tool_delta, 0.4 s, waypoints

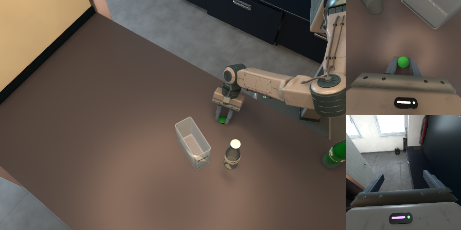R 376 679 1633, -70 41 58, 62 -4 79, 110. L 102 1162 549, -21 88 -43, -90 0 43, 33. Camera 2237, -8 89 44, 100 8 0

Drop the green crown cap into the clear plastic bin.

R500500500500500500500 L541511465500501502468
